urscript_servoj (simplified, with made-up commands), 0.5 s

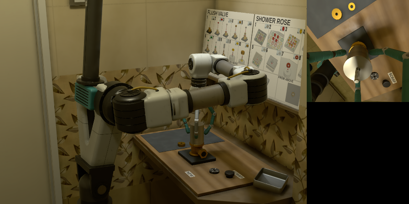R joints 102 18 -90 93 -83 92 -36, 482 58 114, -4 -1 -100, 36 -93 -1, 65, tips 0 -39 192, 34 20 192, -33 19 191. Torso joints 268. Camera -503 -1278 727, 49 83 -27, 86 -51 -2
servoj([1.7815, 0.3135, -1.5739, 1.6153, -1.4434, 1.6110, -0.6364])
rq_move(161)
set_thumb([0.000, -0.039, 0.192])
set_index([0.034, 0.020, 0.192])
set_middle([-0.033, 0.019, 0.191])
set_torso([0.268])

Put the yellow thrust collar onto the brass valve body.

servoj([1.8456, 0.3086, -1.5486, 1.5956, -1.3814, 1.6556, -0.6438])
rq_move(160)
set_thumb([0.000, -0.038, 0.188])
set_index([0.033, 0.019, 0.188])
set_middle([-0.033, 0.019, 0.188])
